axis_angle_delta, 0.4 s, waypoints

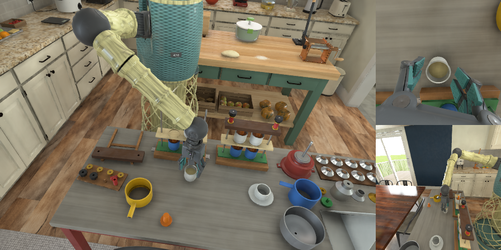R 776 -14 911, 0 0 -100, -60 -80 0, 72. Camera 1343 -193 1674, -73 19 -66, 19 98 7

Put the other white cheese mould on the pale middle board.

position: -0.1 0.0 -2.4; rotation: 0.32 -0.94 0.10 0.2
